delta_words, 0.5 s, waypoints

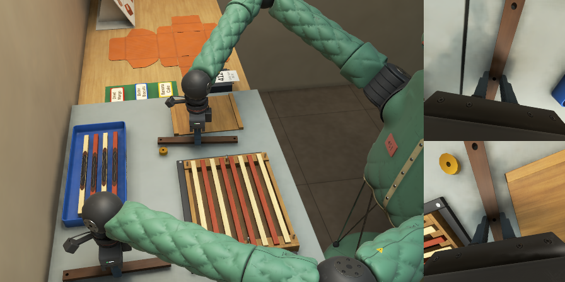R -42 943 1071, 0 100 0, -3 0 100, 25. L -227 942 595, 0 100 0, -17 0 99, 25. Camera 966, 0 67 75, 100 0 0

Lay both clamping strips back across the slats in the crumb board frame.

R right 36 up 76 near 45 ccw 3 close 10 L right 63 up 76 away 12 tipaway 0 close 10
